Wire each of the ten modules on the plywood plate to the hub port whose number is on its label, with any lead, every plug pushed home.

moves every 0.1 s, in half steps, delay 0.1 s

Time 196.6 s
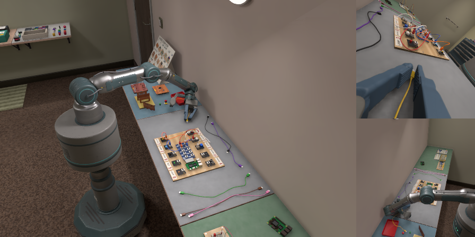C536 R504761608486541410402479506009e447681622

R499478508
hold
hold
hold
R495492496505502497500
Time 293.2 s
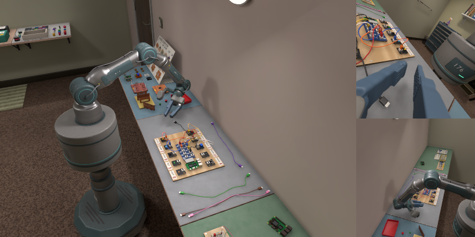C536 R471746598453543423412481544022e445648616

R489492494502540501500
R491494495503540499500
R492494497501542498500
R496496501500540500500
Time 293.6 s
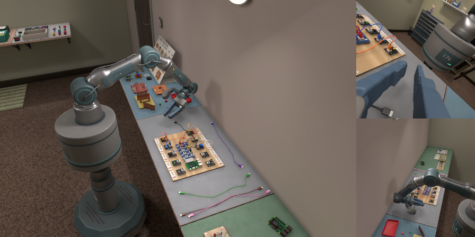C536 R469745597433543439427481566022e450650608

R499496502502540501500
R501496503502540501500
R504496501501540498500
R507498504501540498500
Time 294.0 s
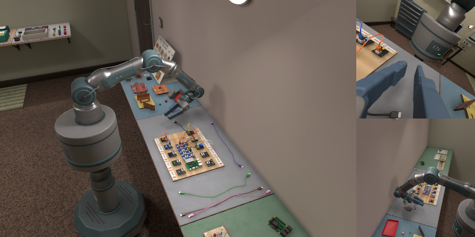C536 R470744597419544461449480584022e455653600

R508500507501540498500
R512502508502542501500
R515502507502542501500
R516504508502540501500
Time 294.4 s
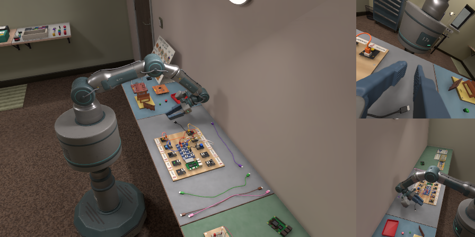C536 R472745599411544485474480594022e458655591

R518504510501540498500
R519506513501540498500
R523506512501540498500
R523508514503540499500
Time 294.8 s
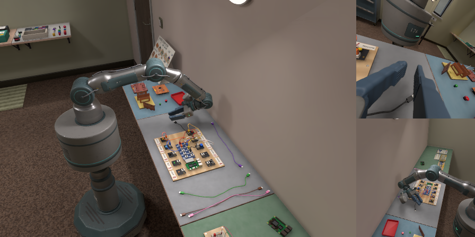C536 R477746601411544510501479598022e460658583

R523510514503540499500
R523512514502542501500
R523516514500542500500
R524518517501542498500
